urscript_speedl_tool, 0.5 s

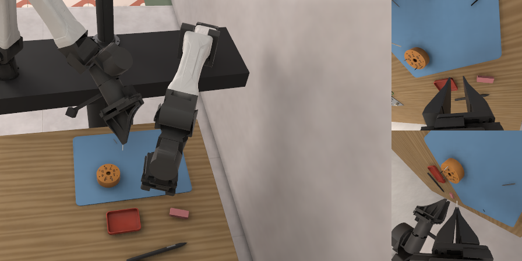R -75 843 643, 56 55 -62, 32 55 77, 1. L 14 863 543, -18 96 -20, 98 18 -6, 28. Camera 1732, 11 77 63, 99 -14 0

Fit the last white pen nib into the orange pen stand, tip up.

speedl(in_tool([0.032, -0.037, -0.001, -0.19, 0.25, 0.58]), a=5) # right
rq_move(255) # right
speedl(in_tool([-0.039, 0.003, 0.021, -0.28, -0.28, 0.33]), a=5) # left
rq_move(161) # left
